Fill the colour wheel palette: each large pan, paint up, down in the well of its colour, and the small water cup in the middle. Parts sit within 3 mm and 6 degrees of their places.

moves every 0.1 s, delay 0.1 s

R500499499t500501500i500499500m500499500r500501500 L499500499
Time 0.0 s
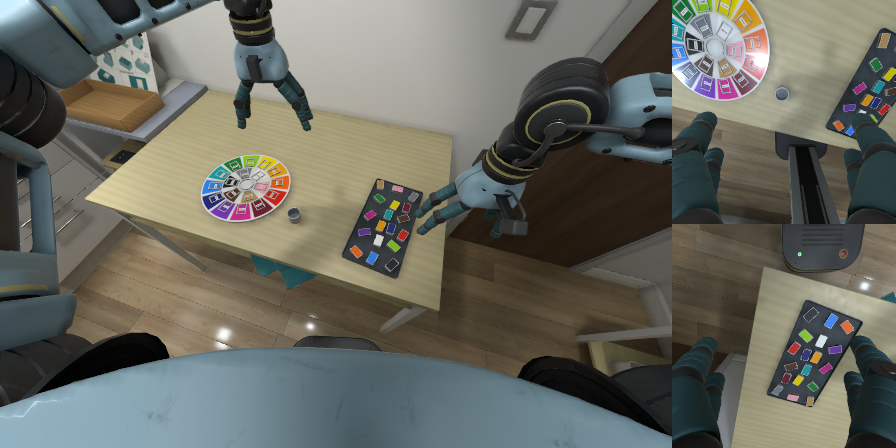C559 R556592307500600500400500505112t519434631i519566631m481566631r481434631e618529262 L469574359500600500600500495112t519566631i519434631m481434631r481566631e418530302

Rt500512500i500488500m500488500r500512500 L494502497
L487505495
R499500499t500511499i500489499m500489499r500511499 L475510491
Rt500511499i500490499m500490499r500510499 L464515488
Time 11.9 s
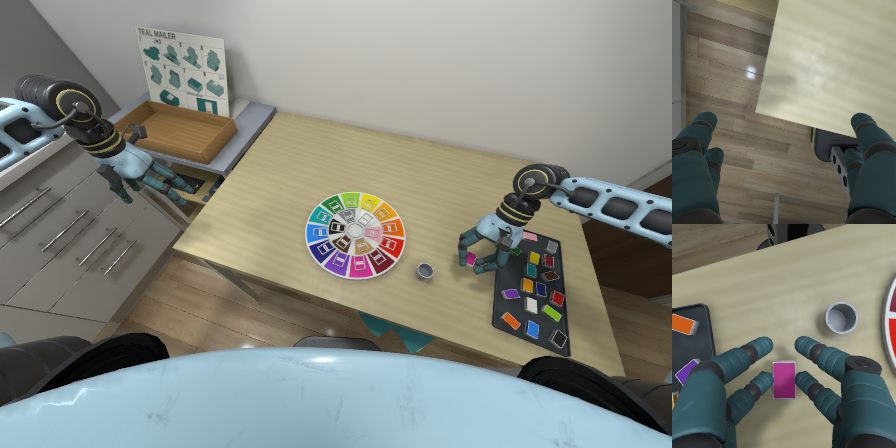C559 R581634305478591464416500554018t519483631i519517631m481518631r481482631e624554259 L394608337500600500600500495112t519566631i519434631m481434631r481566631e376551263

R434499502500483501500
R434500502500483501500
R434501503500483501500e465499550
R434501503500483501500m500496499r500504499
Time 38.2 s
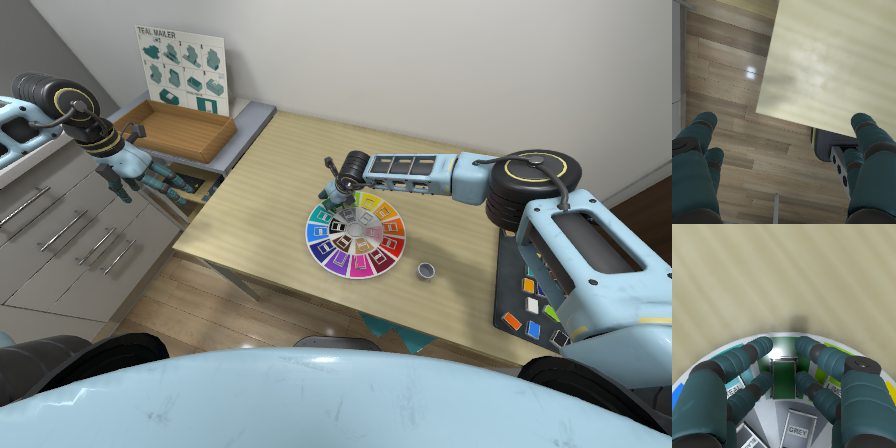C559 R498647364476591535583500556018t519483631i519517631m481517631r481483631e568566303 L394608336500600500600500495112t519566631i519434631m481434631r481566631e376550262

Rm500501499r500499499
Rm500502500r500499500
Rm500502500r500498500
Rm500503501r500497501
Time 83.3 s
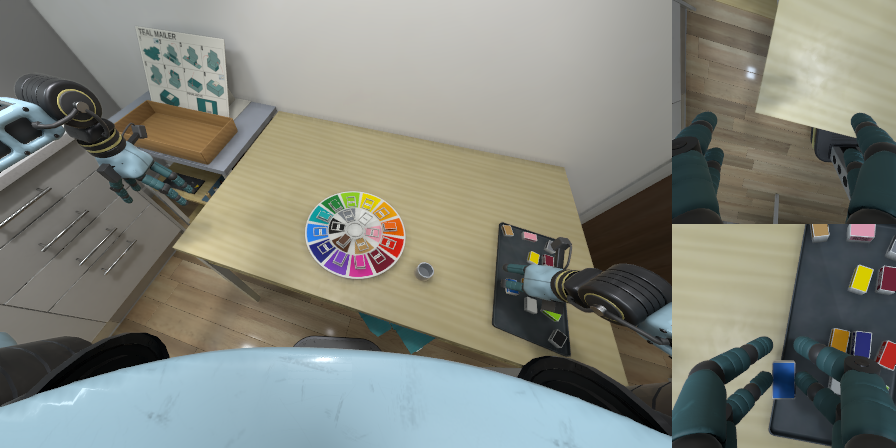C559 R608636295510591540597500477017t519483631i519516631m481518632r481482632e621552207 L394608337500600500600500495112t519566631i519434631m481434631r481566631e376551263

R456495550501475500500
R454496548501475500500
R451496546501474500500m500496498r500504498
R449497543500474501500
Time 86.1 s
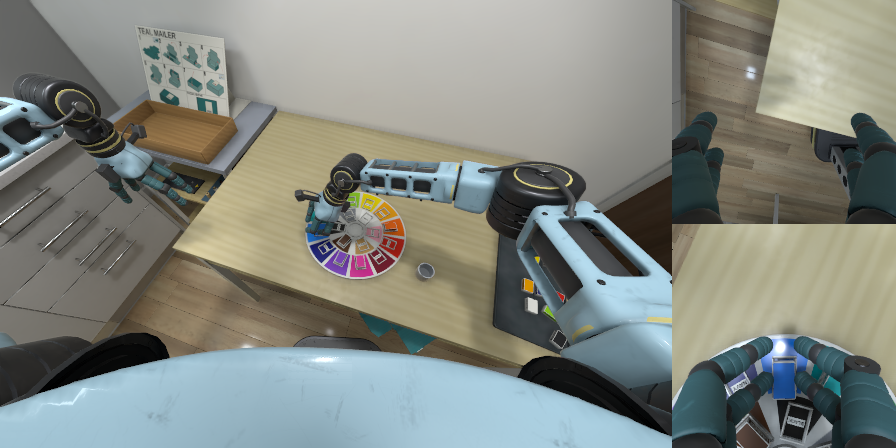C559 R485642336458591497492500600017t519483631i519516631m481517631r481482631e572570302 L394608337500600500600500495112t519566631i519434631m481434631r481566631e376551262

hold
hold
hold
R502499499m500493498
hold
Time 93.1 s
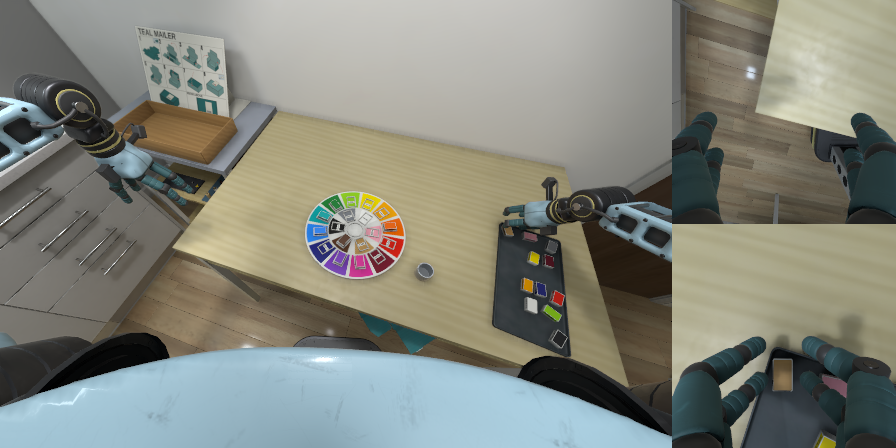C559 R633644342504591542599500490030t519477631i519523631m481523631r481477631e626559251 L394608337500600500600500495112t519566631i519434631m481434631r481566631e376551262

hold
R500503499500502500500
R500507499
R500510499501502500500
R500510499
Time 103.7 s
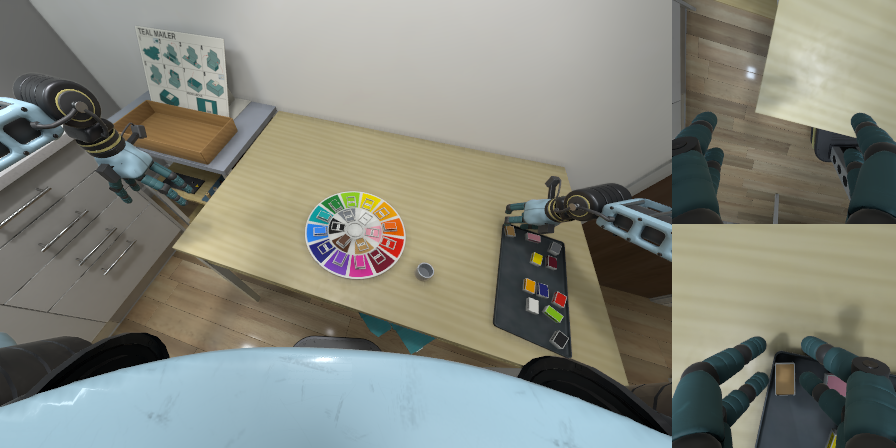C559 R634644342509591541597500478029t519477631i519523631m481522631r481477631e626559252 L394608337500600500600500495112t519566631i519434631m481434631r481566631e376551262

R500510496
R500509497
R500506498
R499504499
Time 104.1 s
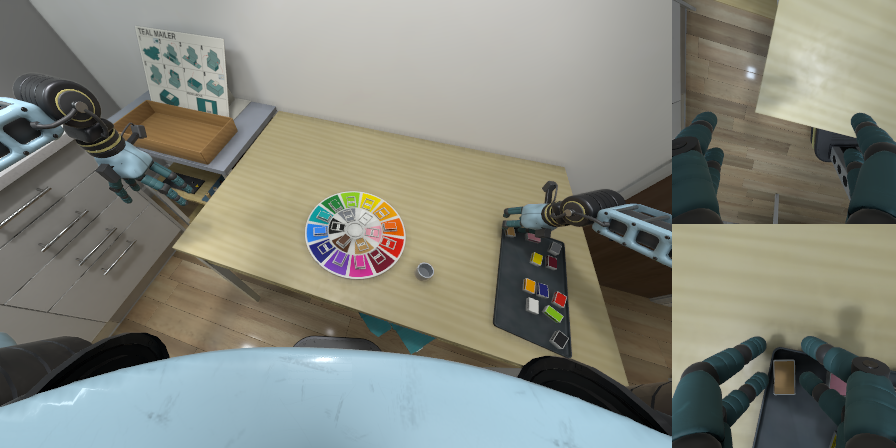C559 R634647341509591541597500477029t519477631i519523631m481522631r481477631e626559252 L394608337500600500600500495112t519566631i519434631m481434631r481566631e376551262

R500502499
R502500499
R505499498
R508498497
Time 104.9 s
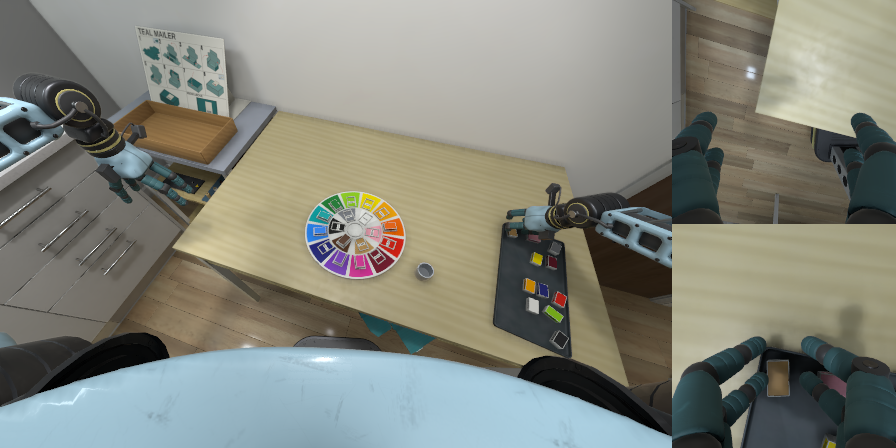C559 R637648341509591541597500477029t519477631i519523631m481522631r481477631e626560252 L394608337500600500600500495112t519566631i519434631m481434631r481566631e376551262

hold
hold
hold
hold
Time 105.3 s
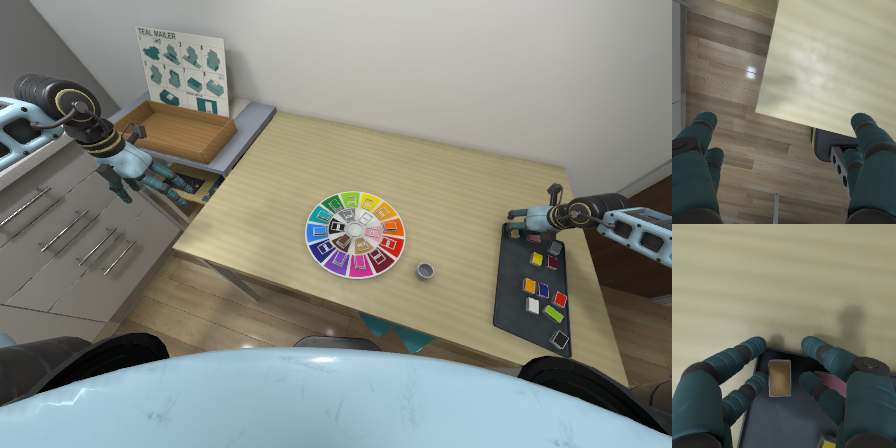C559 R638648340509591541597500477029t519477631i519523631m481522631r481477631e626560252 L394608337500600500600500495112t519566631i519434631m481434631r481566631e376551262

R498500498500499500500
R496501496500498500500
R496502496
R498503497
R499503499
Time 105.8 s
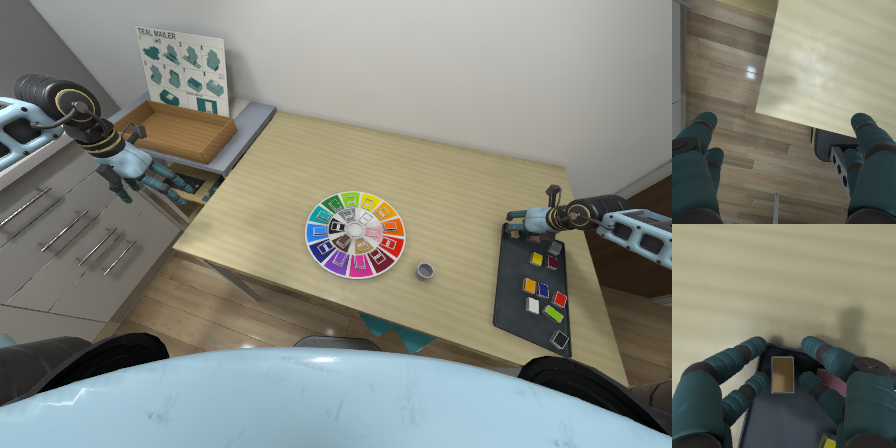C559 R637648340509591541598500479029t519477631i519523631m481522631r481477631e626560251 L394608337500600500600500495112t519566631i519434631m481434631r481566631e376551262

R500503499
hold
hold
hold
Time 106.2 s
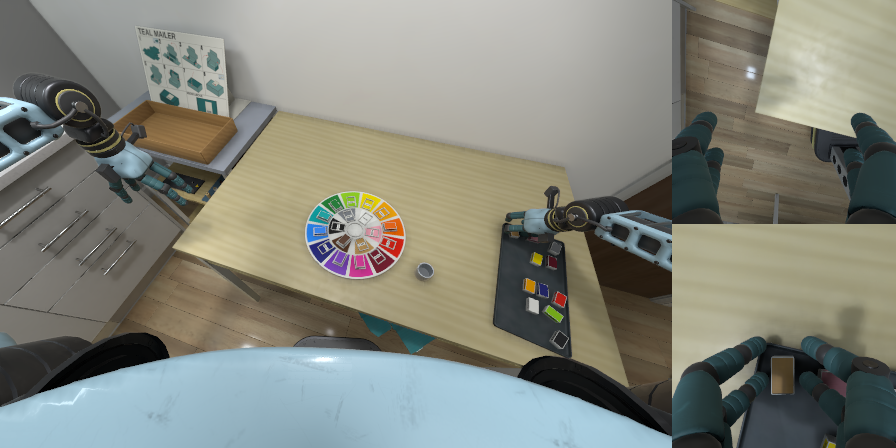C559 R637650339509591541598500479029t519477631i519523631m481522631r481477631e626560251 L394608337500600500600500495112t519566631i519434631m481434631r481566631e376551262

Rt500505500i500495500m500495500r500504500
hold
Rt500505500i500495500r500504500
Rt500503499i500496499m500496499r500504499
Rt500508497i500488496m500488496r500512496
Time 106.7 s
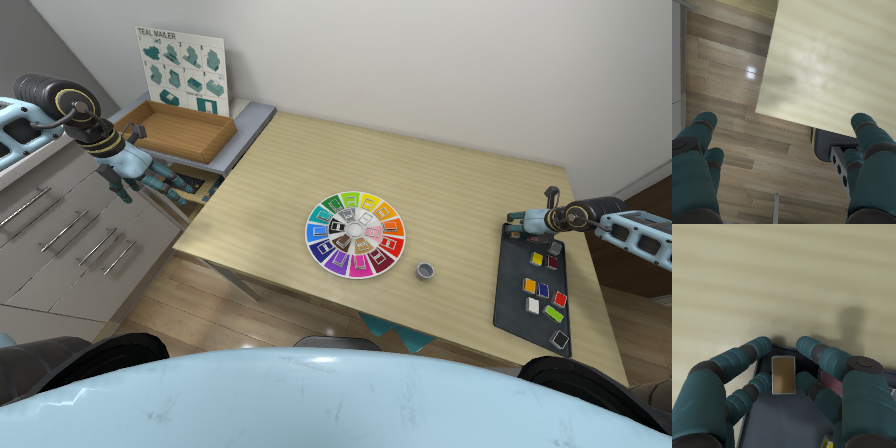C559 R637650339509591541598500479020t519482631i519518631m481518631r481481631e626560251 L394608337500600500600500495112t519566631i519434631m481434631r481566631e376551262

Rt500513495i500481492m500480492r500519492
R500498499t500509496i500485494m500483493r500517493
R500491499t500493503i500509503m500501501r500500501
R498483499
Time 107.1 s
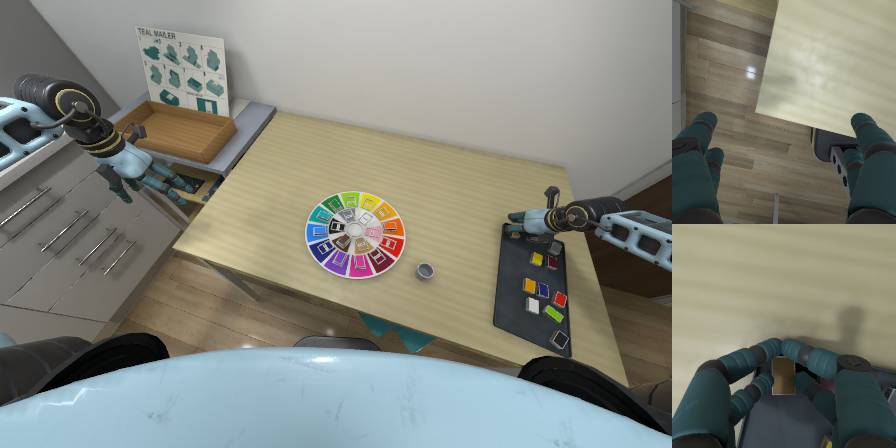C559 R637649339509591541598500479000t519492628i519505626m481516630r481483630e626560251 L394608337500600500600500495112t519566631i519434631m481434631r481566631e376551262

R490472499500499500500t500493503i500511504r500501501
R480466498500497500500
R463468496500495500500
R448475495500494500500m500498500r500503500
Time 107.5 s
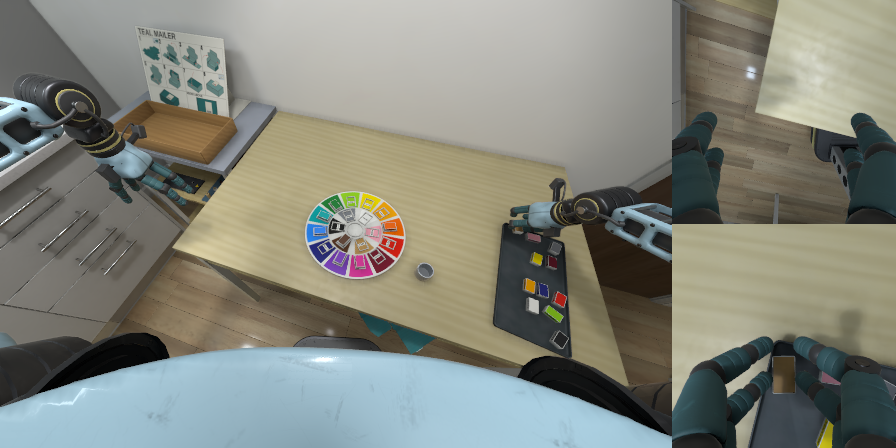C559 R633640339508591541598500481017t519483631i519516631m481518632r481482632e627558248 L394608337500600500600500495112t519566631i519434631m481434631r481566631e375551262

R438483494500493500500
R433489494500492500500m500497499
R432493493500491501500r500503499
R431495493500491501500
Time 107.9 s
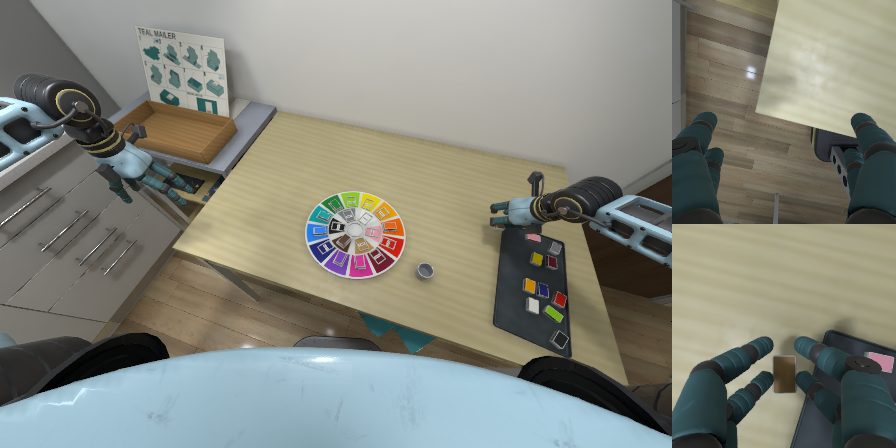C559 R613635337505591542599499489017t519483631i519517631m481518632r481482632e627557245 L394608337500600500600500495112t519566631i519434631m481434631r481566631e376551263

R431497493500491501500m500497499
R431498493500491501500e496501523
R432499493500491500500m500496498e494500528
R432498493500491500500r500503498
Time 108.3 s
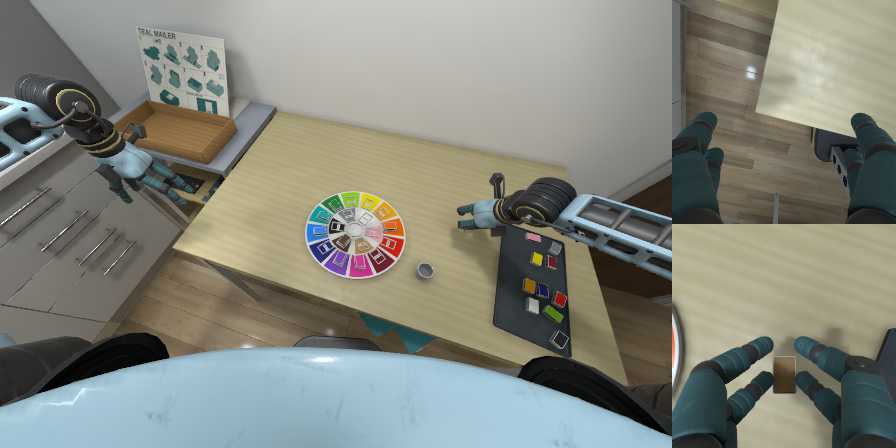C559 R589634335500591542600500499017t519483631i519517631m481518632r481482632e627558249 L394608337500600500600500495112t519566631i519434631m481434631r481566631e376551263

R432499493500491500500
R432500493500491501500m500496499r500504498
R432500493500491501500
R432500493500491501500
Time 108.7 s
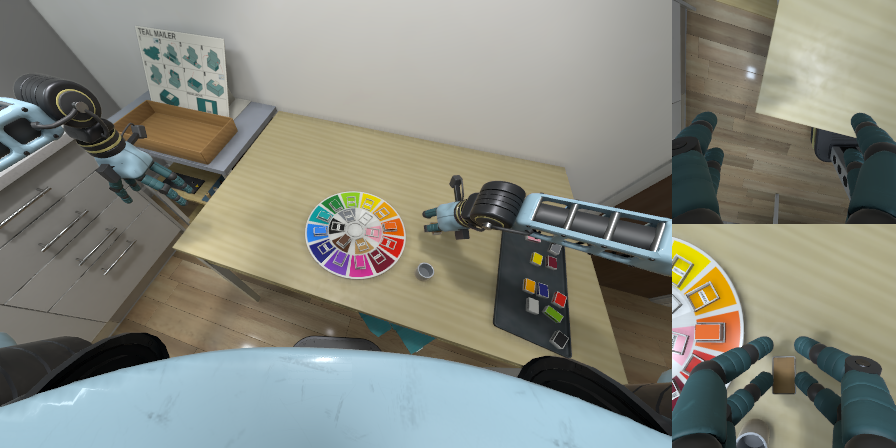C559 R566634333496591542600499510017t519483631i519517631m481518631r481482631e623559261 L394608337500600500600500495112t519566631i519434631m481434631r481566631e376551262

R432501492500491501500r500504499
R432502492500491501500m500495499e468507546
R432503493500491501500r500505499
R434506493500491500500
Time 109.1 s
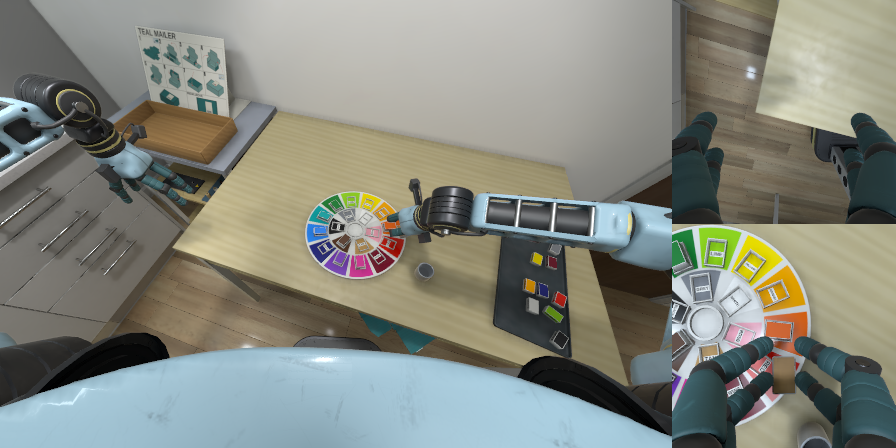C559 R542634331492591541598500520017t519483631i519517631m481518631r481482631e615562276 L394608337500600500600500495112t519566631i519434631m481434631r481566631e376551262

R439510493500492500500
R448513493500492501500
R464516495500494501500
R479517497500495501500
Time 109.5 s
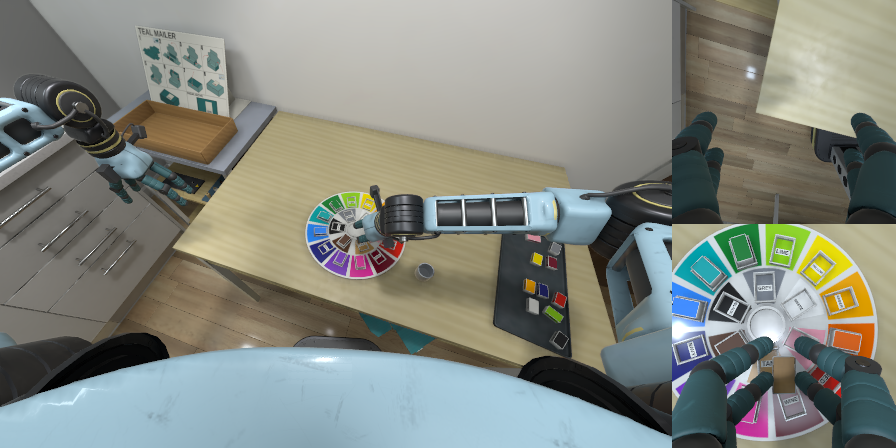C559 R522638329488591540596500529017t519483631i519517631m481518631r481482631e602566289 L394608337500600500600500495112t519566631i519434631m481434631r481566631e376551262

R491512498
Rm500494498
R500501499r500506498
R501500499
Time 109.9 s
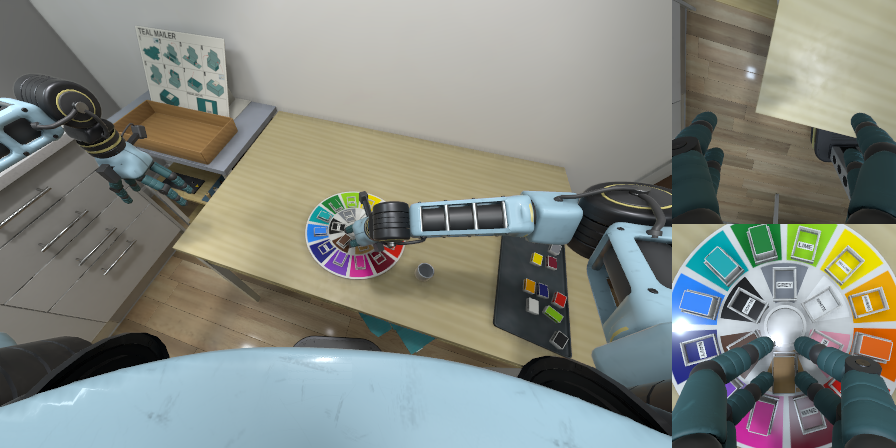C559 R518642329487591540595500532017t519483631i519517631m481518631r481482631e597569292 L394608337500600500600500495112t519566631i519434631m481434631r481566631e376551262

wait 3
R502500499m500494498
hold
R502500499
Rr500507498
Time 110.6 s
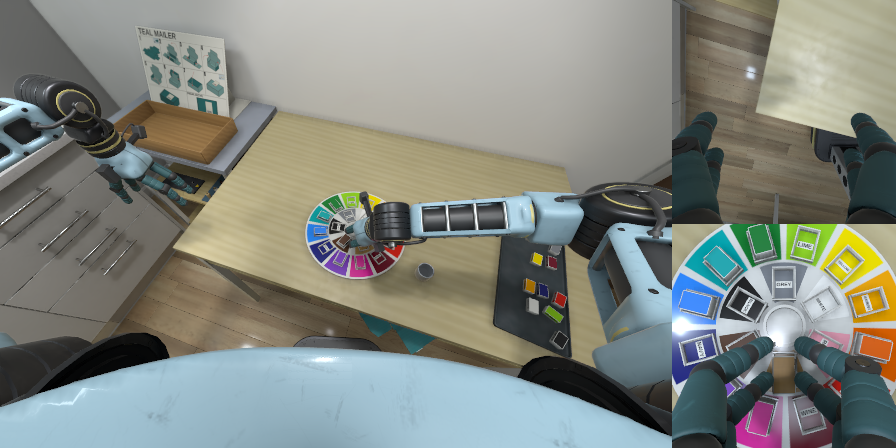C559 R518642329486591540595500532017t519483631i519517631m481517631r481482631e597569291 L394608337500600500600500495112t519566631i519434631m481434631r481566631e376551262

hold
R501499499m500493498
hold
R501502499
R501507499
R501511499
R501512499
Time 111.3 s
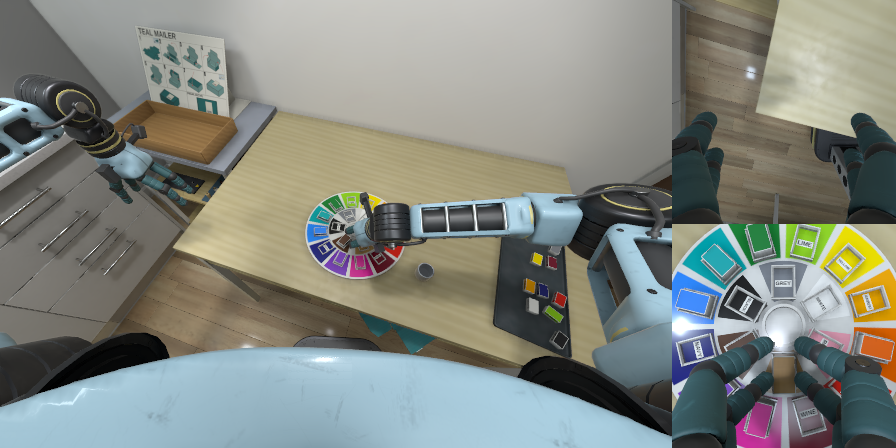C559 R518644329486591540595500532017t519483631i519517631m481517631r481483631e597570291 L394608337500600500600500495112t519566631i519434631m481434631r481566631e376551262

R501511499
R501508500
hold
R501502499
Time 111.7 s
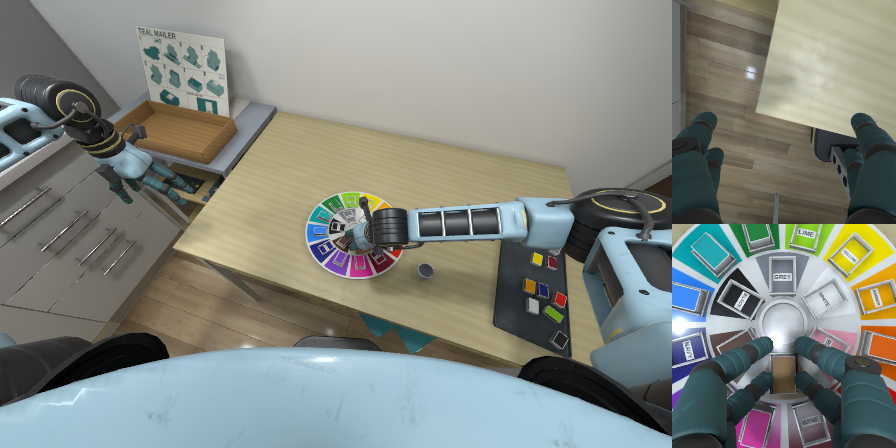C559 R519647329486591540595500532017t519483631i519517631m481517631r481483631e597572291 L394608337500600500600500495112t519566631i519434631m481434631r481566631e376551262

Rr500508498
hold
hold
Rt500494500i500506500m500498498r500502498
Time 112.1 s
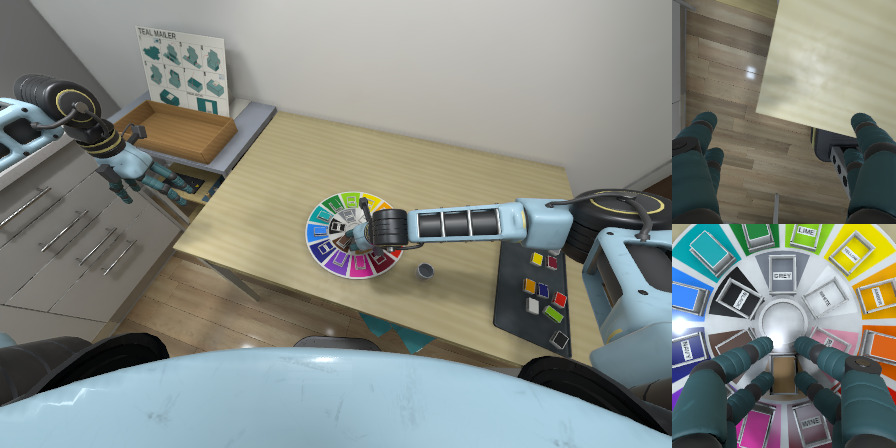C559 R519648329486591540595500532017t519483631i519517631m481517631r481483631e597572291 L394608337500600500600500495112t519566631i519434631m481434631r481566631e376551262

Rm500500498r500500498
Rm500501498r500499498
Rt500498500m500501499r500499499
Rm500502500r500499500
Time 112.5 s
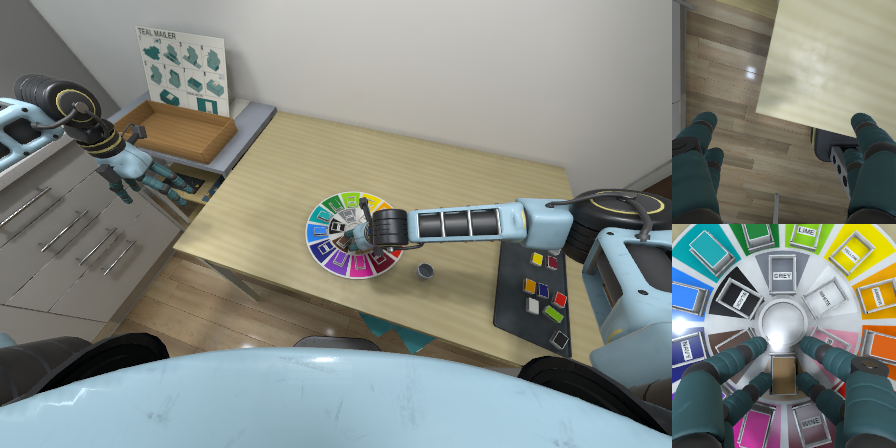C559 R519648329486591540595500532028t519478631i519522631m481519630r481481630e597572291 L394608337500600500600500495112t519566631i519434631m481434631r481566631e376551262

Rm500503501r500498501
R500499499m500503501r500497501
Rm500503501r500497501
R500498499
R501492499
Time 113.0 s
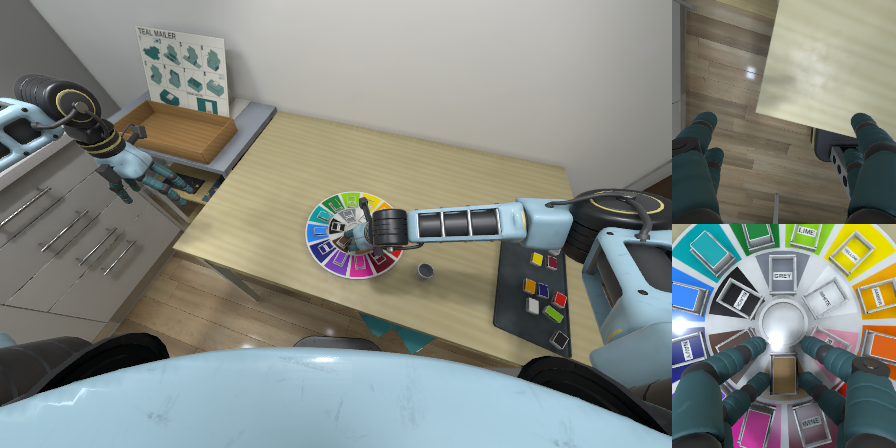C559 R518648329486591540595500532029t519477631i519523631m481522630r481479631e596572291 L394608337500600500600500495112t519566631i519434631m481434631r481566631e376551262

R503484499500501500500r500499500
R514476500500505500500
R527473501500511500500
R545477502500518500500e528484482
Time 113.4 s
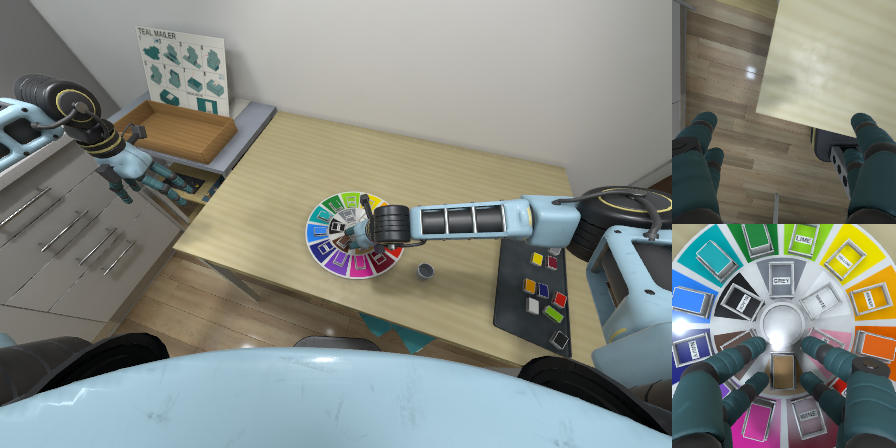C559 R520643329487591540595500531029t519477631i519523631m481523631r481477631e598570291 L394608337500600500600500495112t519566631i519434631m481434631r481566631e376551262

R558483503500524500500e532485476
R567489503500529500500
R570493503500531500500
R571496502500533499500
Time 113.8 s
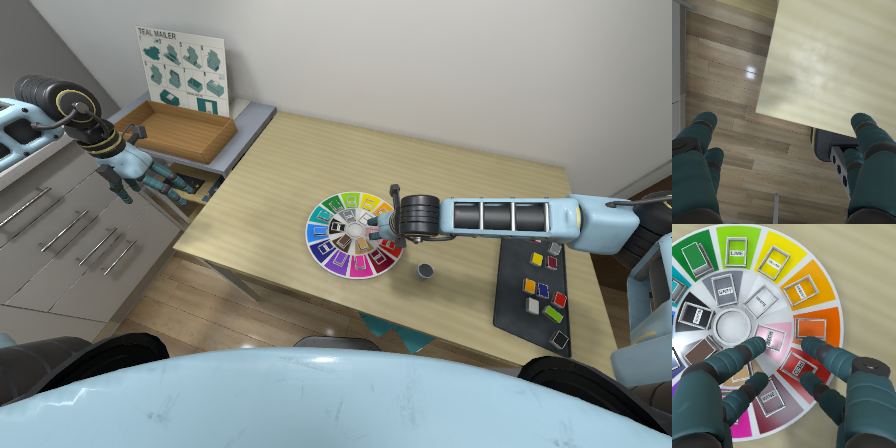C559 R537637330497591542600501507029t519477631i519523631m481523631r481477631e608565283 L394608337500600500600500495112t519566631i519434631m481434631r481566631e376551262

R571498502500533499500
R571498501500533499500
R571498502500533499500
R571499501500533499500
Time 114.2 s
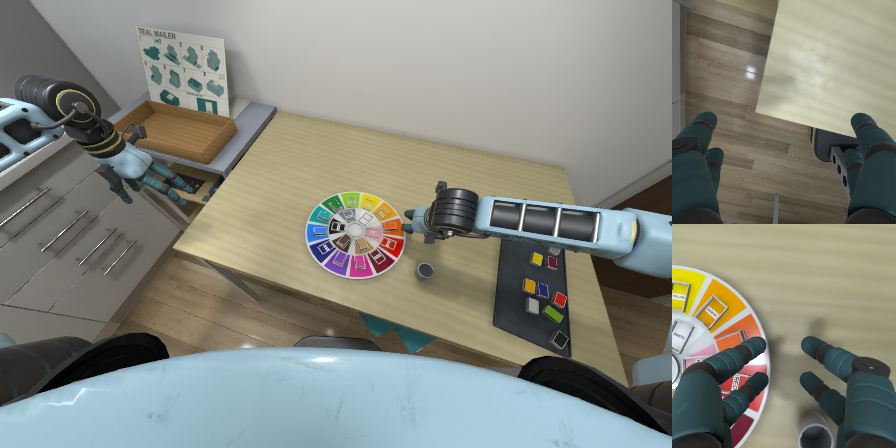C559 R561635331512591540595501469029t519477631i519523631m481523631r481477631e617563272 L394608337500600500600500495112t519566631i519434631m481434631r481566631e376551262

R571500501500533499500
R570500500500533500500e510494479
R570500500500533500500e508492483
R569500500500533499500
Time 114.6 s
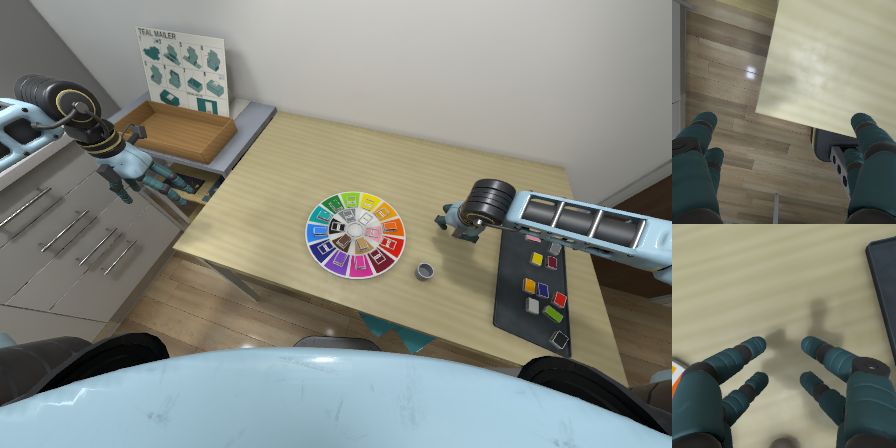C559 R585635332527591532576500435029t519477631i519523631m481523631r481477631e622562263 L394608337500600500600500495112t519566631i519434631m481434631r481566631e376551262

R569500500500533499500
R569500500500533499500
R569500500500533499500
R568502500500533499500
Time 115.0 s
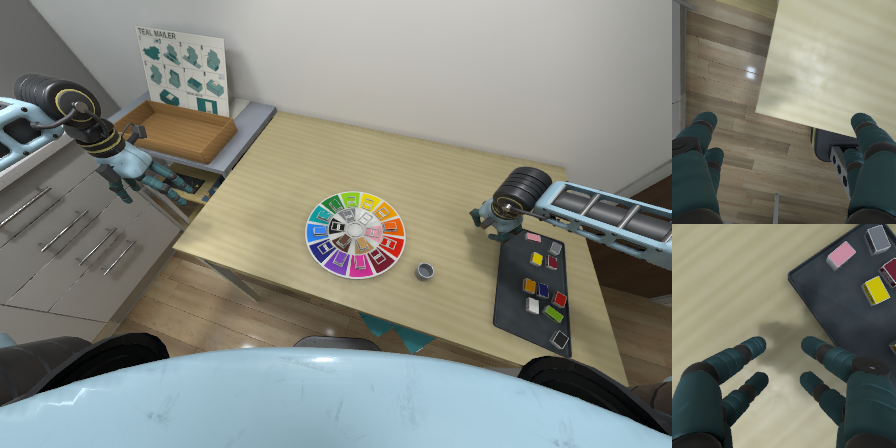C559 R609635332537591519546500411029t519477631i519523631m481523631r481477631e624559258 L394608337500600500600500495112t519566631i519434631m481434631r481566631e376551262

R567503500500533499500
R567504499500533499500
R565505499500532499500
R560509499501531499500
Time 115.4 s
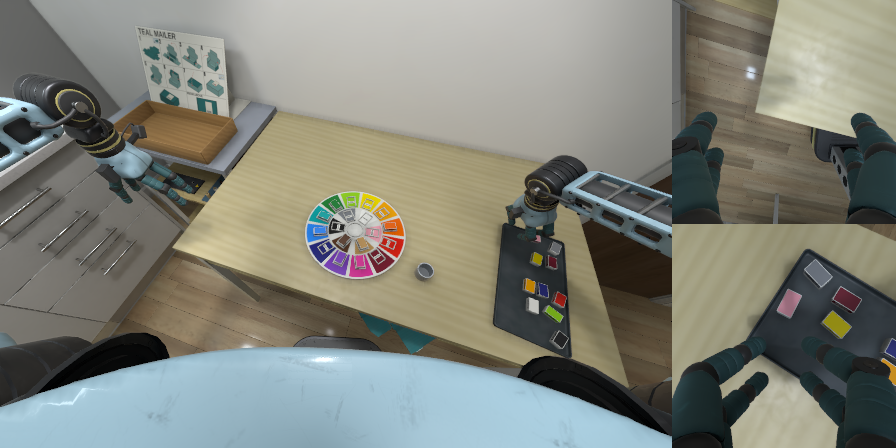C559 R629636332541591505513500401029t519477631i519523631m481523631r481477631e624560259 L394608337500600500600500495112t519566631i519434631m481434631r481566631e376551262

R551513499501528499500
R535516499500523499500
R520517499500517499500
R508513500500510499500
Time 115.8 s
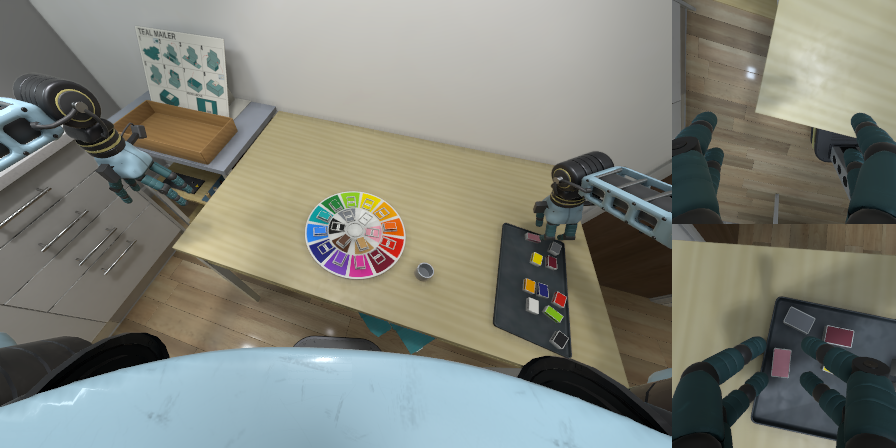C559 R649640331540591490477500403029t519477631i519523631m481523631r481477631e621563265 L394608337500600500600500495112t519566631i519434631m481434631r481566631e375551262

hold
hold
hold
hold
